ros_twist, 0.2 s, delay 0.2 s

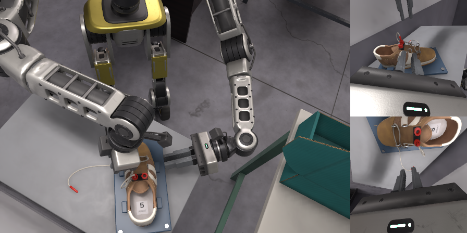R 545 -104 1021, 4 -27 -96, 100 6 2, 17. L 558 30 953, -1 -98 -20, -90 9 -43, 16. Base. Camera 728 -59 1647, -38 18 -91, 22 97 9

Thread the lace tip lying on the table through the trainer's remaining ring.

right_twist: {linear: {x: -0.050, y: -0.103, z: -0.035}, angular: {x: 0.21, y: -0.01, z: -0.67}}
right_gripper: {position: 0.020}
left_twist: {linear: {x: 0.000, y: 0.000, z: 0.000}, angular: {x: 0.00, y: 0.00, z: 0.00}}
left_gripper: {position: 0.015}
cmd_vel: {linear: {x: 0.000, y: 0.000}, angular: {z: 0.00}}
